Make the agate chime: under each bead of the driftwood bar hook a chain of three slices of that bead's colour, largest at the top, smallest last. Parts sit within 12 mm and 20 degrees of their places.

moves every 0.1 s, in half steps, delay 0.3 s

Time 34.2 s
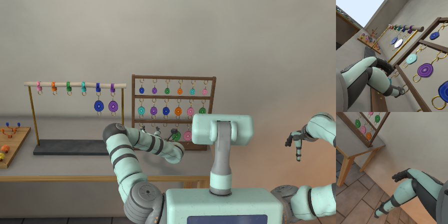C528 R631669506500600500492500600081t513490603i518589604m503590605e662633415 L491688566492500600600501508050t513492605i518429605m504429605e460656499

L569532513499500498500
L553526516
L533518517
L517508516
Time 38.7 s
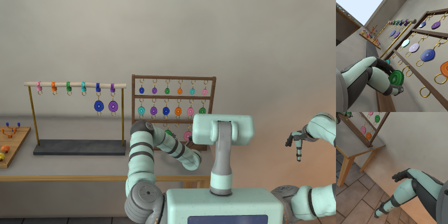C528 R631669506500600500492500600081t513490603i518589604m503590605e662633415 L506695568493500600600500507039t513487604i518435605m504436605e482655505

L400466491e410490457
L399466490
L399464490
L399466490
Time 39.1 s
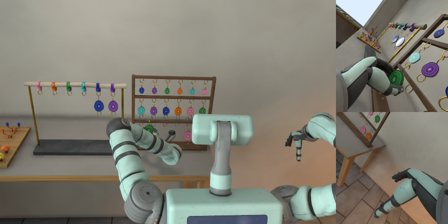C528 R631669506500600500492500600081t513490603i518589604m503590605e662633415 L484688566493500600600500507039t513487604i518435605m504436605e461649498

L400466491
L400466491
L402466490
L401466489t502486498m500505499e444512432
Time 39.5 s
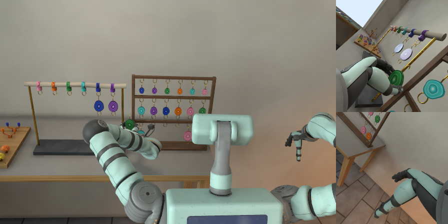C528 R631669506500600500492500600081t513490603i518589604m503590605e662633415 L461681564493500600600500507039t513487604i518435605m504436605e443645485

L401464489e449518432
L401464489
L402464490
L402466490
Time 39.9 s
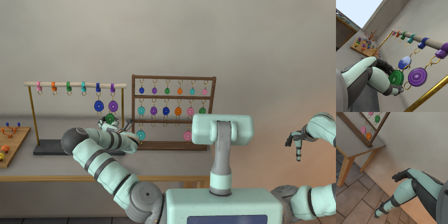C528 R631669506500600500492500600081t513490603i518589604m503590605e662633415 L439674563493500600600500507039t513487605i518435605m504436605e430645469

L402466490
L408468494
L419470498
L436476505
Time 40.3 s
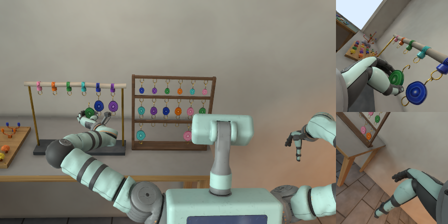C528 R631669506500600500492500600081t513490603i518589604m503590605e662633415 L417667561493500600600500507039t513487605i518435605m503437605e422647455

L452480510
L470486512
L486492513
L495494507
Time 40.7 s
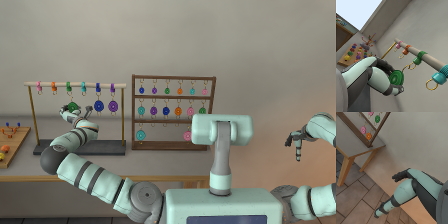C528 R631669506500600500492500600081t513490603i518589604m503590605e662633415 L400662562493500600600500507039t513487605i518435605m503437605e420649449

hold
hold
hold
hold
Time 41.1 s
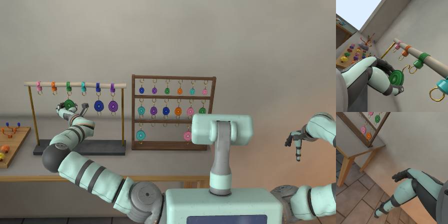C528 R631669506500600500492500600081t513490603i518589604m503590605e662633415 L396661564493500600600500507039t513487605i518435605m503437605e420649451

hold
L504496500
hold
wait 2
L499498507
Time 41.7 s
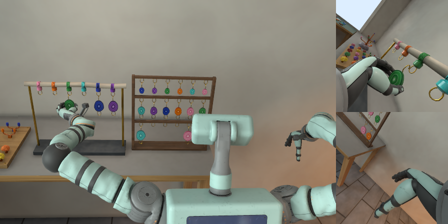C528 R631669506500600500492500600081t513490603i518589604m503590605e662633415 L397661565493500600600500507039t513487605i518435605m503437605e420649451

L498498514e511490523
L499496516
L498494514
L499498512
L502502508
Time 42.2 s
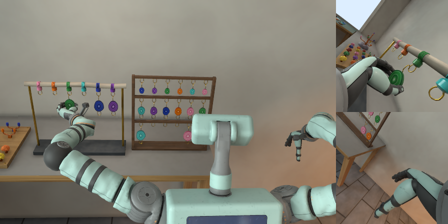C528 R631669506500600500492500600081t513490603i518589604m503590605e662633415 L397661567493500600600500507039t513487605i518435605m503437605e421648454

L502506504
L500510500
L501508497
L501504497
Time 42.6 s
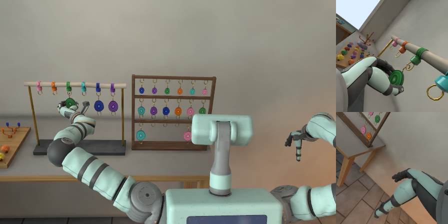C528 R631669506500600500492500600081t513490603i518589604m503590605e662633415 L396661570493500600600500507039t513487605i518435605m503437605e423647457

hold
hold
Lt501489499i499508499m500504500
L501496497t500496500i500503500m500501500
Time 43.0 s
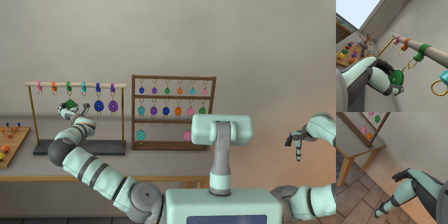C528 R631669506500600500492500600081t513490603i518589604m503590605e662633415 L396664570493500600600500507039t513487605i518435605m503437605e423648458

Lt500501500i500499500m500499500
Lt500501500i500498500m500498500
Lt500501500i500498500m500498500
Lt500502500i500498500m500497500
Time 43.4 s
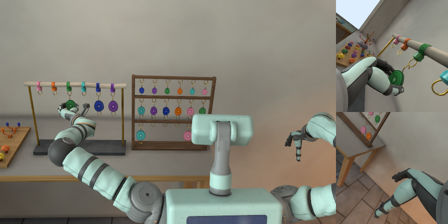C528 R631669506500600500492500600081t513490603i518589604m503590605e662633415 L396664570493500600600500507040t513488605i517435606m503436606e423648458

Lt500504500i500496500m500495500
Lt500503500
hold
hold
hold
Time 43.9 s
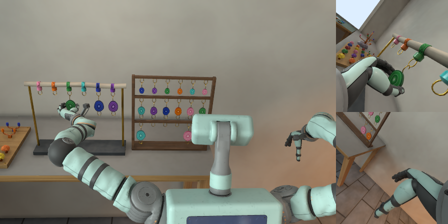C528 R631669506500600500492500600081t513490603i518589604m503590605e662633415 L396664570493500600600500507046t513491605i517431606m503432606e423648458

L502496495
L501496493t499500500
L501496488
L502496486
L502496481
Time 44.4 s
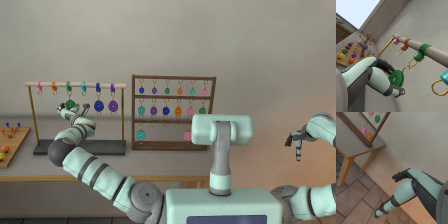C528 R631669506500600500492500600081t513490603i518589604m503590605e662633415 L396664570493500600600500507050t513492605i517429606m503430606e423648457

L505496478
L511498472
L520500468
L538506473
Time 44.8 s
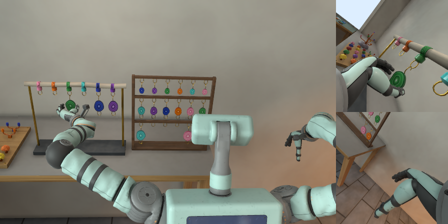C528 R631669506500600500492500600081t513490603i518589604m503590605e662633415 L396664567493500600600500507051t512493605i517429606m503430606e422648455

L556512482
L579518492
L596524500
L603526505
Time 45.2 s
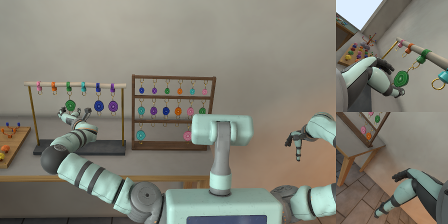C528 R631669506500600500492500600081t513490603i518589604m503590605e662633415 L401665561493500600600500507051t512493605i517429606m503430606e420649449

L604526507
L603526505
L603526505
L602524508
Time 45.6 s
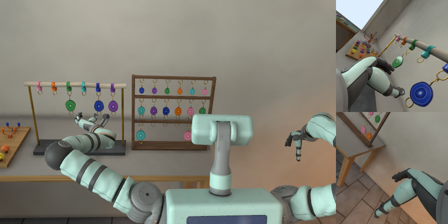C528 R631669506500600500492500600081t513490603i518589604m503590605e662633415 L421671561493500600600500507051t512493605i517429606m503430606e422649456

L602526508
L603526505
L603526505e559514574
L601526506e568518574
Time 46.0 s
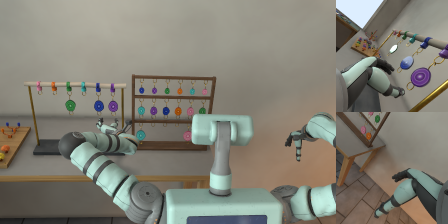C528 R631669506500600500492500600081t513490603i518589604m503590605e662633415 L444677562493500600600500507051t512493605i517429606m503430606e429649470

L601524506e574514568
L601526506e578518564
L601524506e583528560
L600526504e584532552
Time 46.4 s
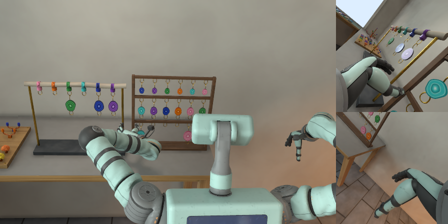C528 R631669506500600500492500600081t513490603i518589604m503590605e662633415 L467684564493500600600500507051t512493605i517429606m503430606e441652486

L600526504e591526544
L602526503e610506537
L601526502e627486527
L599526502e620498517
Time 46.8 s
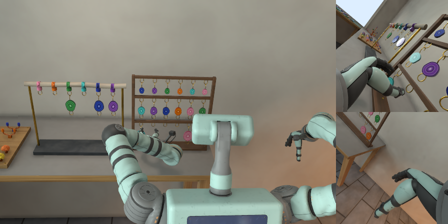C528 R631669506500600500492500600081t513490603i518589604m503590605e662633415 L490690566493500600600500507051t512493605i517429606m503430606e459657499

L598522505499500498500e614514509
L591522509e599526502
L581522511e578540500
L564518513
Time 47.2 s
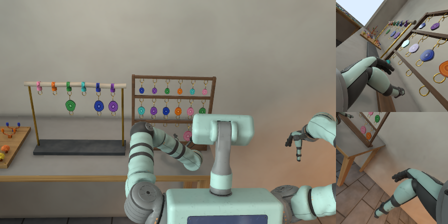C528 R631669506500600500492500600081t513490603i518589604m503590605e662633415 L512697568492499600600500508051t512493605i517429606m503430606e485656505

L546512517
L525504519
L512500519e505532502
L501498520
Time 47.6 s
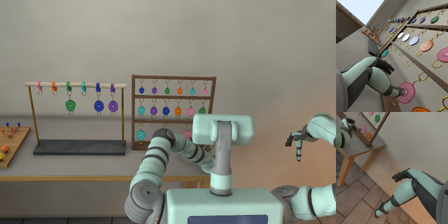C528 R631669506500600500492500600081t513490603i518589604m503590605e662633415 L531702571492500600600500508051t512493605i517429606m503430606e504663505

L495498518
L495496516
L497496513
L497496508
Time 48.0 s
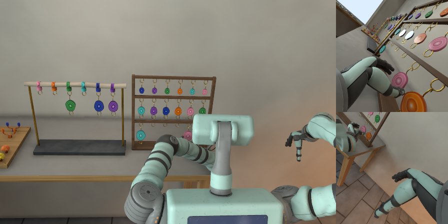C528 R631669506500600500492500600081t513490603i518589604m503590605e662633415 L535703576492500600600499508051t512493605i517429606m503430606e507670505

L496496506
hold
hold
hold
